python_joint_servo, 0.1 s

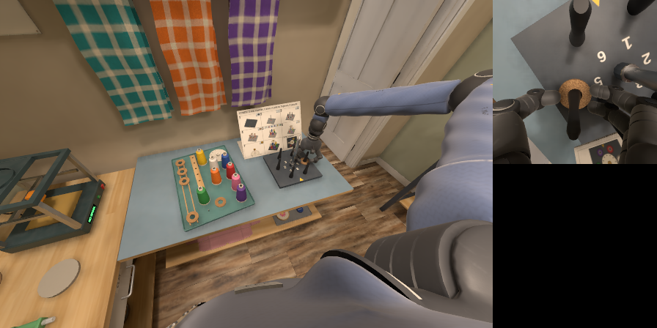R joints 101 66 -125 96 -65 2 61, 688 -592 34, -1 0 -100, 52 85 0, 44, tips 0 -34 159, 15 32 161, -15 32 161. Torso joints 776. Base. Camera 132 -35 762, 65 -21 -73, -31 -95 0
arm.servo_j([1.758, 1.146, -2.180, 1.673, -1.131, 0.032, 1.057])
arm.gripper.move(0.044)
arm.move_thumb(0.000, -0.034, 0.159)
arm.move_index(0.015, 0.032, 0.161)
arm.move_middle(-0.015, 0.032, 0.161)
torso.move(0.776)
base.move(0.000, 0.000, 0.000)

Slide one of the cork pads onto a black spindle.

arm.servo_j([1.749, 1.147, -2.180, 1.670, -1.119, 0.028, 1.055])
arm.gripper.move(0.029)
arm.move_thumb(0.000, -0.032, 0.159)
arm.move_index(0.015, 0.031, 0.160)
arm.move_middle(-0.015, 0.031, 0.160)
